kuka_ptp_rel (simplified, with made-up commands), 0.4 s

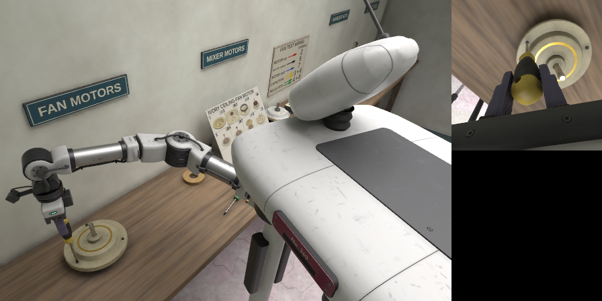R joints -32 101 -88 63 -81 97 4, 517 574 225, 0 -1 -100, 100 4 0, 33. Torso joints 648. Base. Camera -200 433 919, 73 -38 -57, -43 -90 5

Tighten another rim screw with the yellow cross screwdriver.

PTP_REL {A1 0.42, A2 1.34, A3 -2.04, A4 0.77, A5 1.80, A6 -1.89, A7 45.68}
GRIP(23.6)
